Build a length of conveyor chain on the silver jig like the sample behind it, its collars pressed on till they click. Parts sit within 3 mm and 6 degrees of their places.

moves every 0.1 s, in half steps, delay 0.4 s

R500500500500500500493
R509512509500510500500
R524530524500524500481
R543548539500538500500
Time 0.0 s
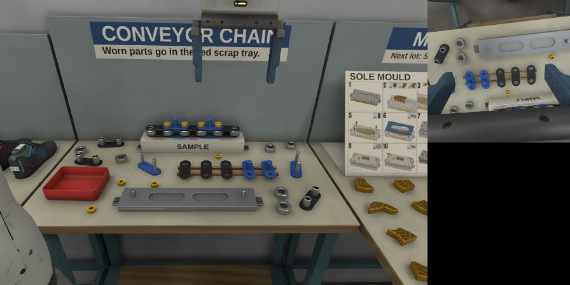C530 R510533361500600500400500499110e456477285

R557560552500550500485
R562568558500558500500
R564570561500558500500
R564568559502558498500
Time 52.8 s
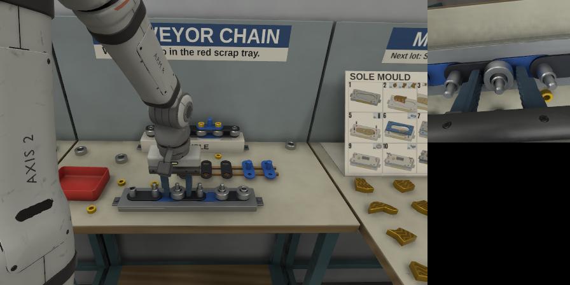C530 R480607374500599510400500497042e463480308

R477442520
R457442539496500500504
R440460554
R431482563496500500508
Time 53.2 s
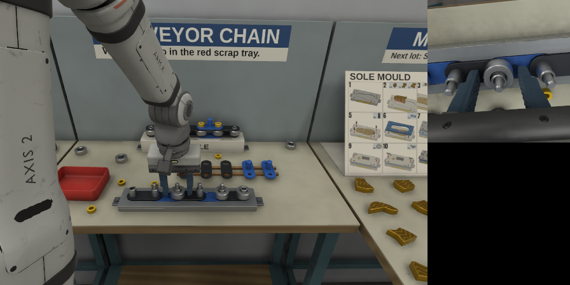C530 R480605375500599510400500497047e462480306

R427500565496500502500
R427510565496500502500
R427516565496500502500
R429522565
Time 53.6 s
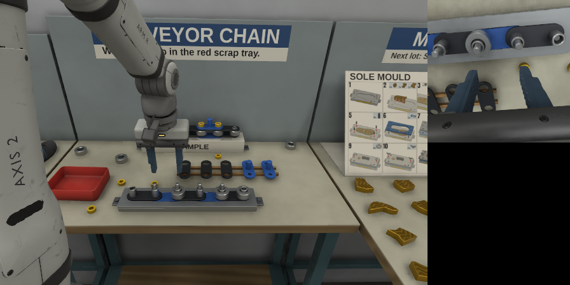C530 R474594380500600508400500497050e459479304

R429526563496500500500
R431526563
R431530563498500502500
R436530558498500502500
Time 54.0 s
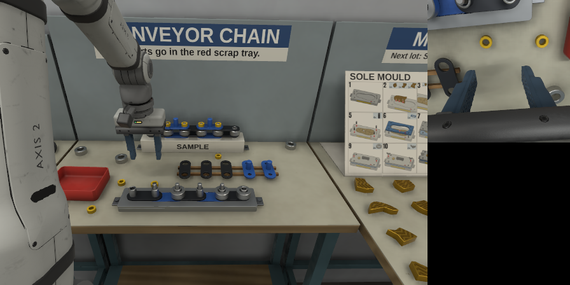C530 R458595394500600505400500497055e456483318

R449526547498500500500
R464518534498500500500
R481508517
hold
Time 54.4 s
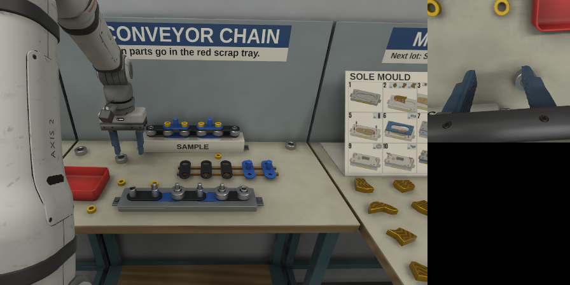C530 R440601410500600502400500497055e450490333

hold
hold
hold
hold
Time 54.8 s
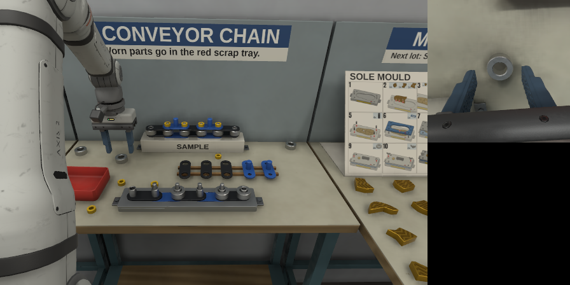C530 R432605418501600500400501497055e446496341

R500512500
R500524500500500502500
R500532500
R500530500500500500478
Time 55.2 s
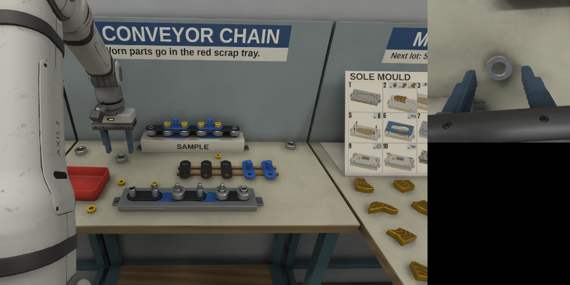C530 R432605418500600500400500497055e446496341

R500520500
R500510498
R500504498
hold
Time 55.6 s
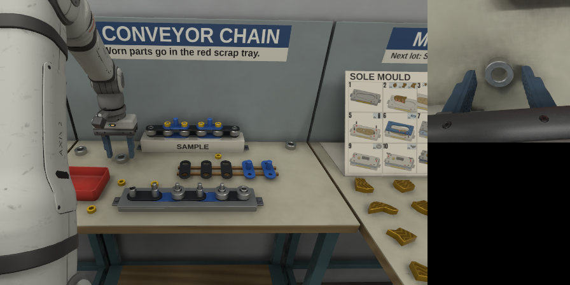C530 R432610418500600500400500497055e446497343

hold
hold
hold
R502476498
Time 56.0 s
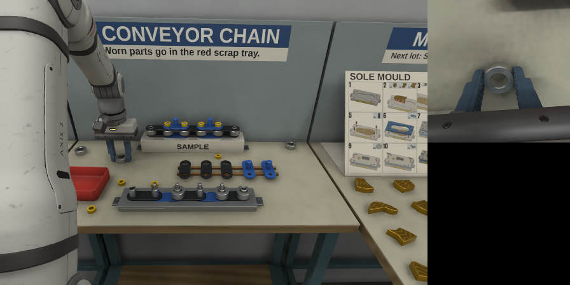C530 R432613417500600500400500497035e445498344

R507450492
R520432475
R533428456
R546440439
R555458430
R559474424
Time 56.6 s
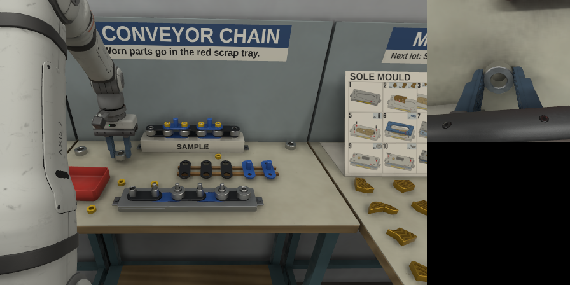C530 R432609417500600500400500497035e446496341

R562484420
R564492420
R564498420
R562504420
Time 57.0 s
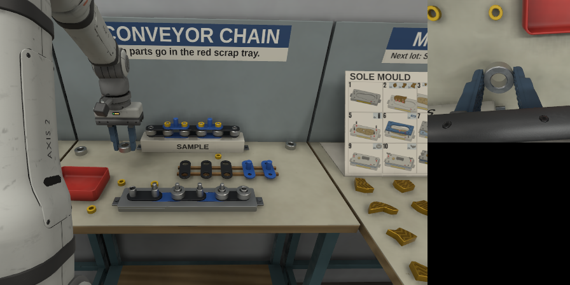C530 R442595405500600500400500497035e451487327

R559506424
R548508439
R533506458
R517504479
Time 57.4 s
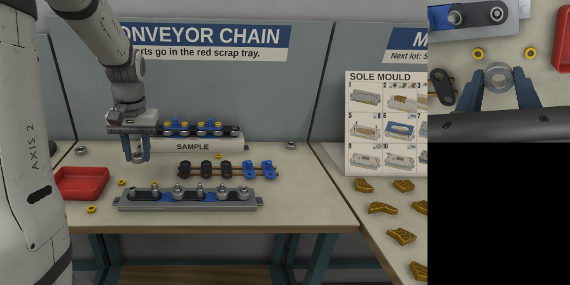C530 R454593390499600500400499497035e456481311

hold
R500500500
hold
R500502500
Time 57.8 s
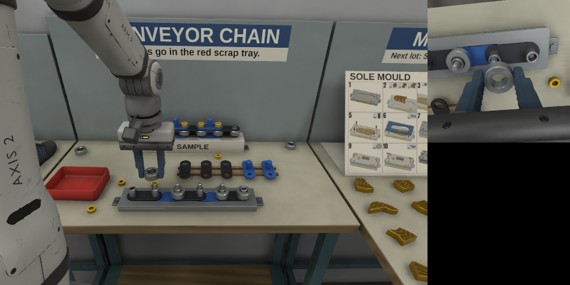C530 R466595374499600500400499497035e458479301

R500516500
R500530500
R500538500
R500540500
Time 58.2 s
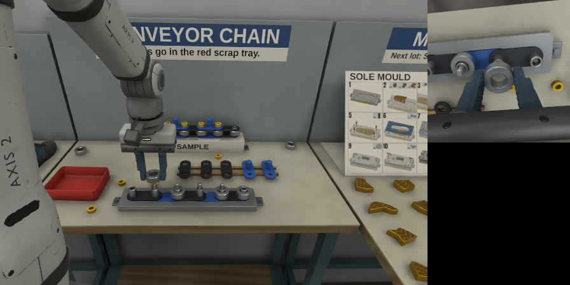C530 R467595373500600500400500497035e458479301

R500536500
R498530500
R498518500
R500506500
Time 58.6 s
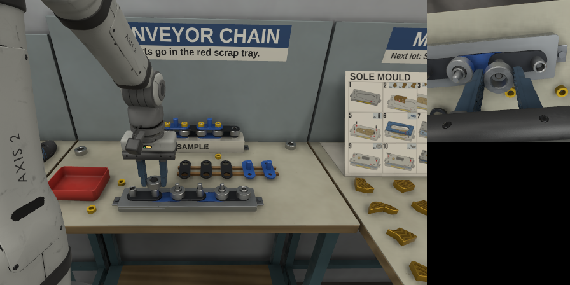C530 R467601373500600500400500497035e458480305

hold
hold
R500500500500500500512
hold
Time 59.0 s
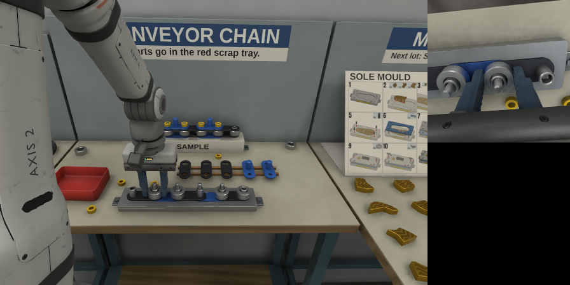C530 R467607374500600500400500497035e459481310

hold
hold
R500484498
R500458498
R485442511
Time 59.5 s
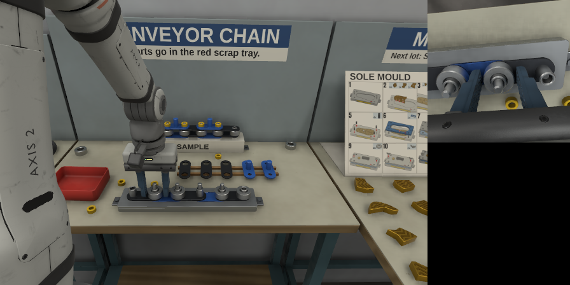C530 R467607374500600500400500497046e459481310

R457444535
R432464555
R417488564
R413502568500500500505
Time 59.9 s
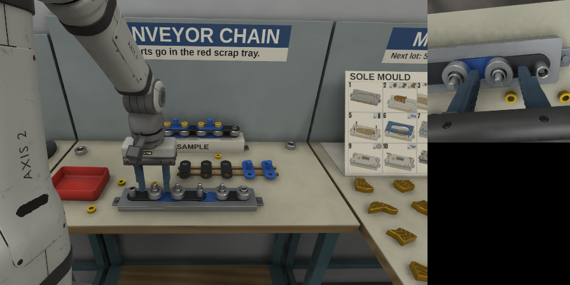C530 R466601374500600500400500497047e458480307

R411510570
R411514568500500500507
R413516568
R413516568
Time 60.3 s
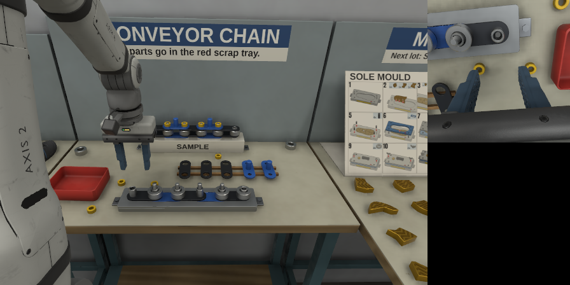C530 R451595385500600500400500497047e455481309

R413518568502500502500
R413520568
R413520568
R413518568
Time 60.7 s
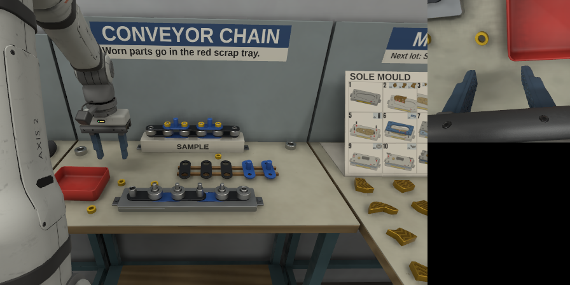C530 R432598400501600499400501497054e448486324

R415518568
R424516559
R441512546
R464506530
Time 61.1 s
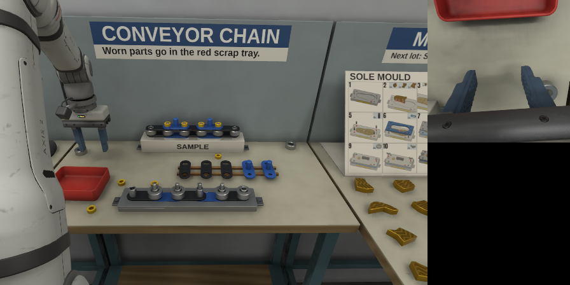C530 R413602415501600500400501497054e439495338

R485502513
hold
hold
hold
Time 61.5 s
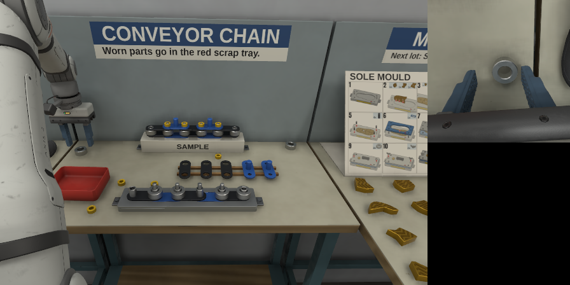C530 R399605426501600500400501497054e430505348

R500512500
R500524498
R500530498
R500528500500500500478
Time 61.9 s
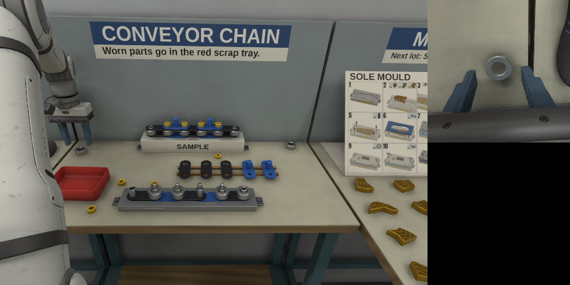C530 R397605427500600500400500497054e429507350

R500520500
R500510500
R500504500
hold
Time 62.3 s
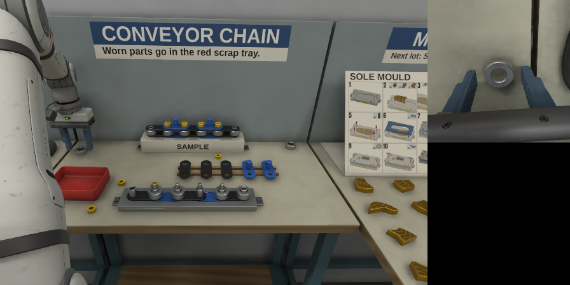C530 R397610427500600500400500497054e428508351

hold
hold
hold
R504474494
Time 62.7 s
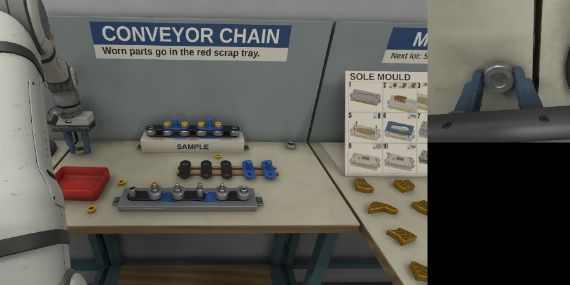C530 R397612427500600500400500497036e428509352

R513448487
R537434464
R558440444
R571454431
R577470427
R579482425
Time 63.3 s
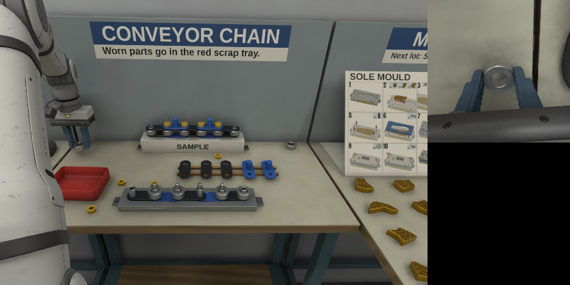C530 R399605425500600500400500497036e429506349

R579486423
R580492421
R580496421
R581500423
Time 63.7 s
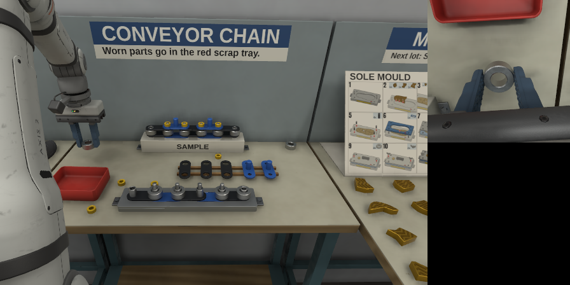C530 R415597410500600501400500497036e439493335

R581502423
R579504423
R575506427
R562506440
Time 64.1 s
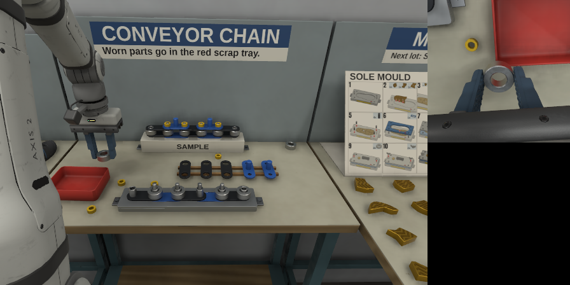C530 R432596393500600500400500497036e447485320

R545506457
R524504478
R509500493
hold
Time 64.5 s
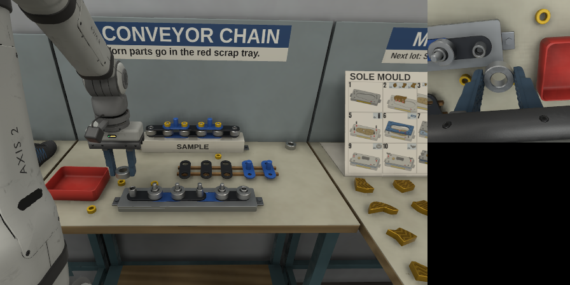C530 R449597377500600500400500497036e454480307

hold
R500512502
R498524502
R498530502
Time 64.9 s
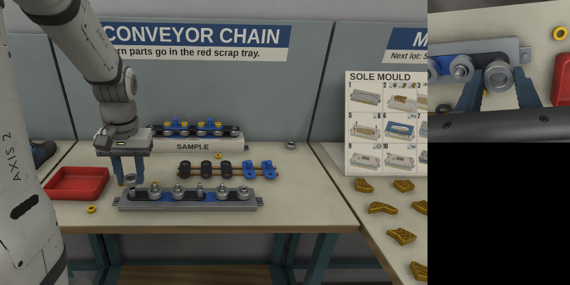C530 R454598373500600500400500497036e455479302

R500530500
R500528498
R500524500
R500514500
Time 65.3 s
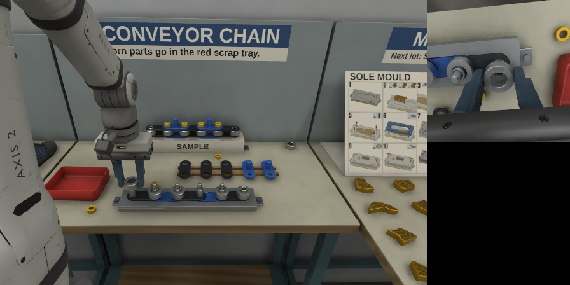C530 R454600373500600500400500497036e455479304

hold
hold
R500500500500500500510
R500500500500500500508
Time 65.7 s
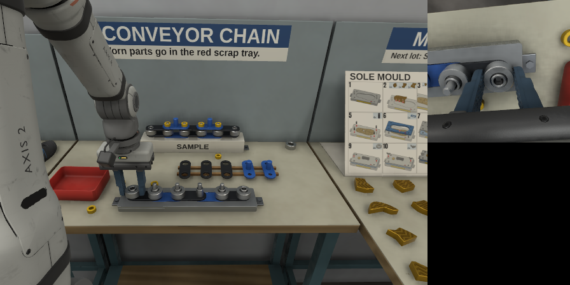C530 R453607373500600500400500497036e455481309

hold
hold
R500486500
R500460500
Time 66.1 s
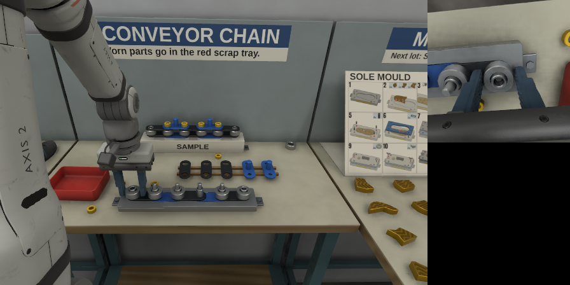C530 R453607373500600500400500497043e455481309

R515444509502502500500
R544446525504504500500
R571462543504504500500
R585480552506506500500
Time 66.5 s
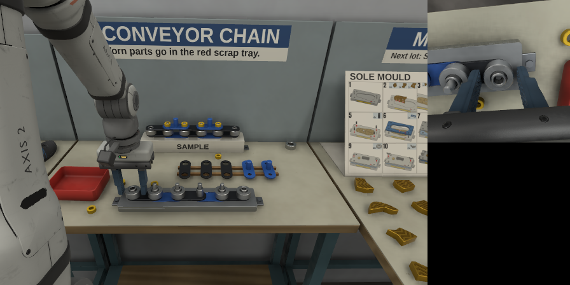C530 R453605373500600500400500497044e455480309

R590494556508506499500
R594502557508506499500
R594506557506506498505
R594506557506506498500
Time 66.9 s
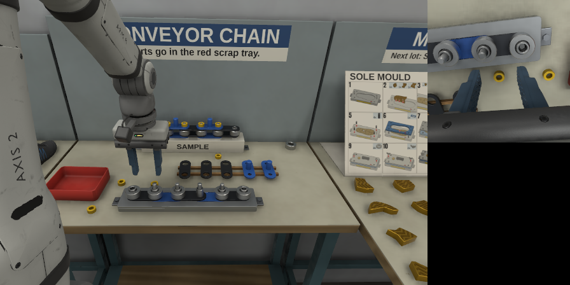C530 R462595379500600503400500500044e457479304

R592508556508506499508
R592510556508506499500
R592510556508506497500
R592510556508506497500
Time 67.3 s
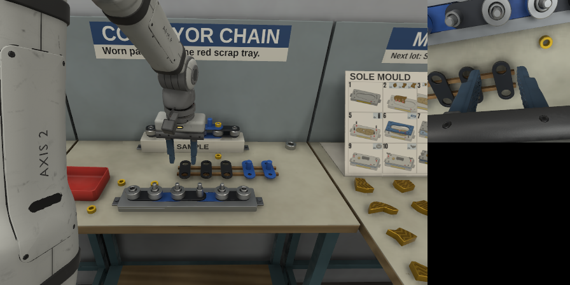C530 R485595393500600508400500505044e463482313

R592510556508506499500
R592510556508506499500
R592512556508506499503
R590512556508506499500
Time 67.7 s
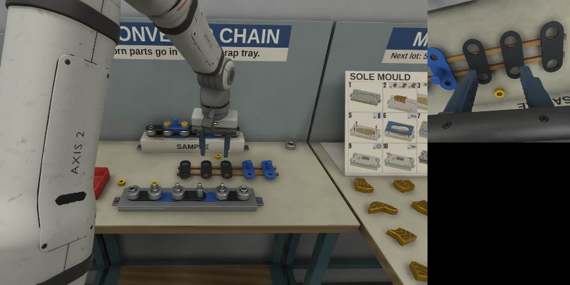C530 R505597405501599514400500509052e472487324

R590512556508506499500
R592510556508506497500
R592510554508506497500
R592512554508506499500
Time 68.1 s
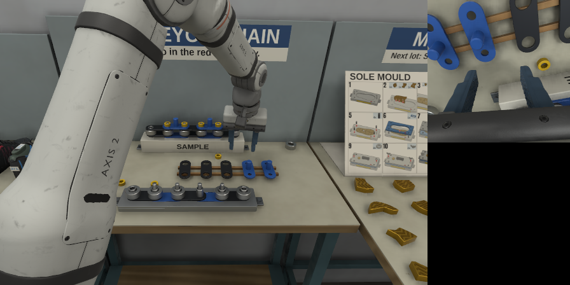C530 R525599417502598519401500514052e483495334

R590512556508506499500
R590510556508506497500
R581508550508506497500
R564506536506504498500
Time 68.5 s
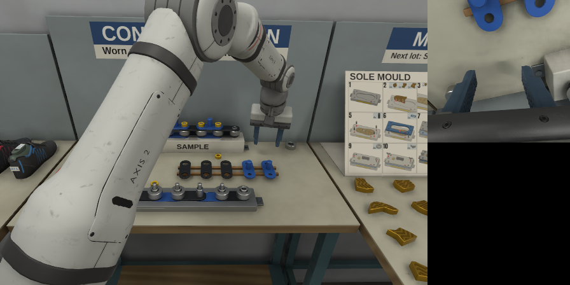C530 R545602430504597524402500518055e494507343

R539504523504502498500
R515500511
R502498502
hold
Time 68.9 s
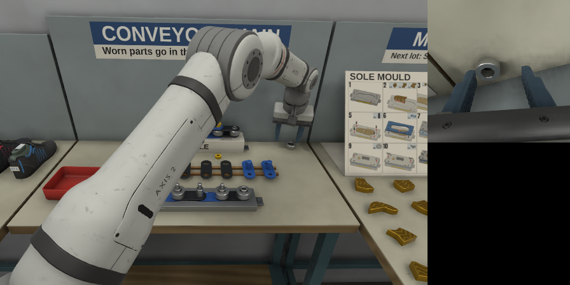C530 R563604441506596529402500522055e505523351

hold
R500512500
R498524502
R498532502
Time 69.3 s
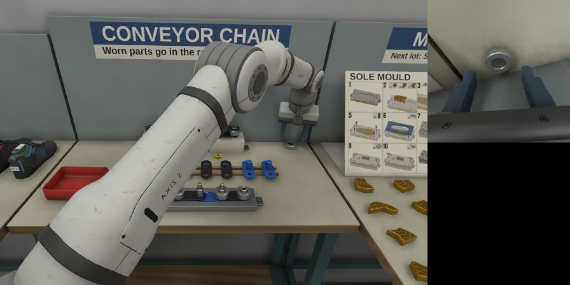C530 R567604443507595530403500523055e508528353

R500528500500502500477
R500520498
R500512500500500500500
hold
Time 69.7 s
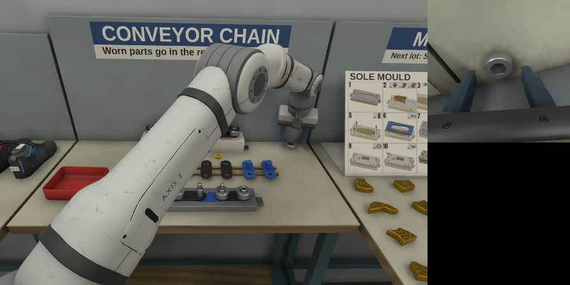C530 R567608444507595530403500523055e509529353

hold
hold
hold
hold
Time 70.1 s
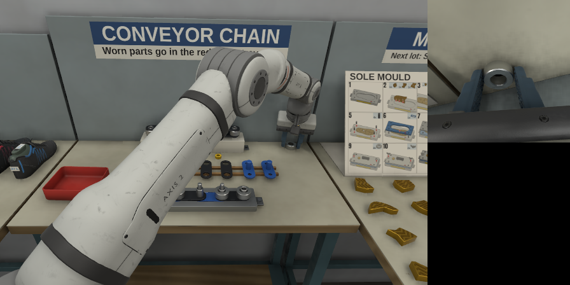C530 R567612443507595530403500523038e509530354

R496474494500498500500
R487448487500496500500
R466432468500494500500
R443436450500494500500
R430448435500494500500
R425464429500492500500
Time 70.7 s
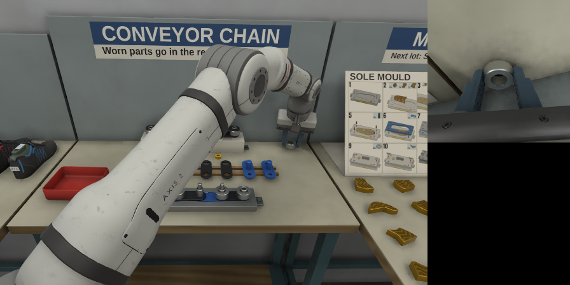C530 R566609443507595530403500522035e509529353

R423476429500492502500
R421480428498492502500
R421486426498492500500
R419490424500492500500
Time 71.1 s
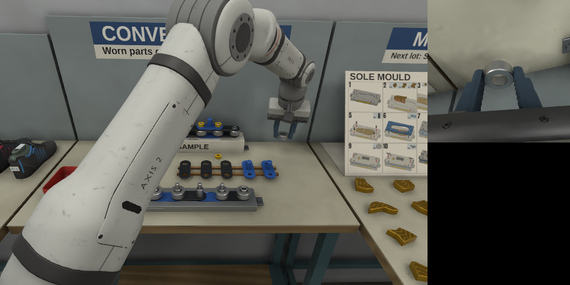C530 R556597433506595531402500518035e500511344

R419494424500492500500
R421496426498492502500
R421498426498492502500
R419500426500492500500
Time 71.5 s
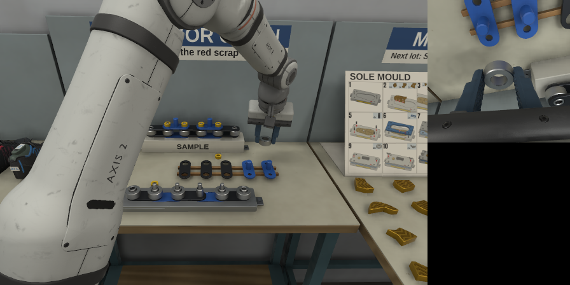C530 R536593415504595531401501512035e489496331

R419500426500492500500
R421502426498492502500
R421504426498492502500
R425506429500492500500
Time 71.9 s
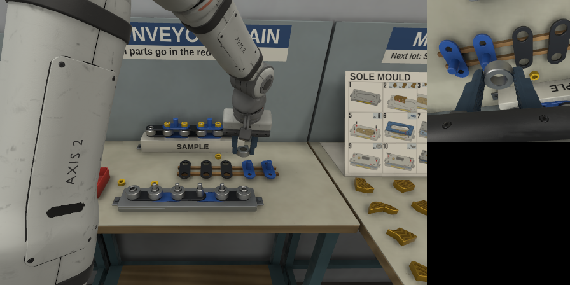C530 R519592399502595531400500506035e477486317

R438506442500494500500
R455504459500496502500
R477502480
R492500493498498500500
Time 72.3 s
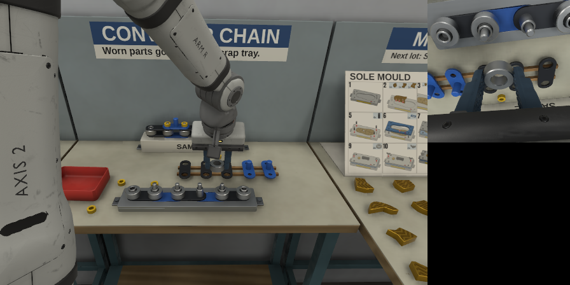C530 R502593382500595531400500500035e467480303

R500500500
R502500500500500500500
hold
R500498500
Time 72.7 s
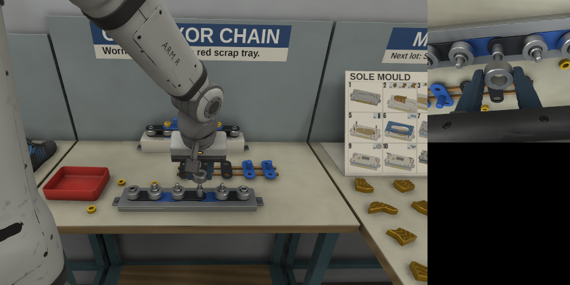C530 R493594375499595531400500497035e461478294

R500502502
R500516502
R500530502
R500538500
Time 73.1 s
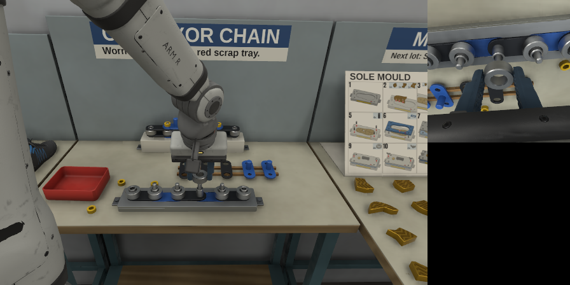C530 R494594375499595531400500497035e461478294

R500540500
R500536500
R500530500
R500518498
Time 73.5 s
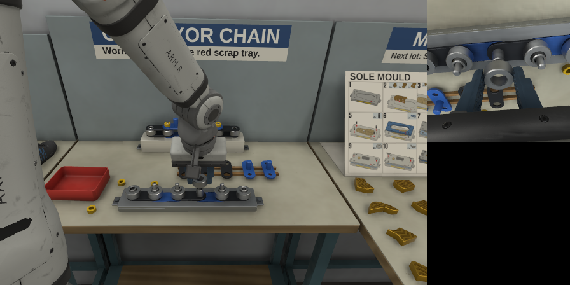C530 R494598375499595531400500497035e462478297

hold
hold
hold
R500500500500500500510
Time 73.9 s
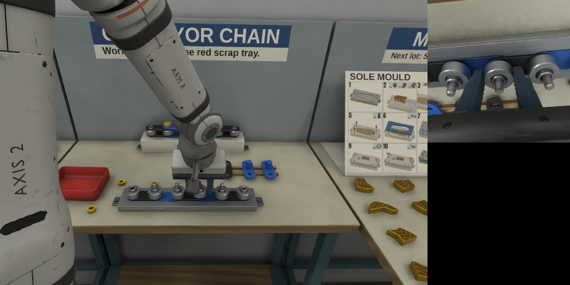C530 R494606375499595531400500497035e466480303

R500500500500500500509
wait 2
R498496502
R500480504498500500500
R501462510494500500503
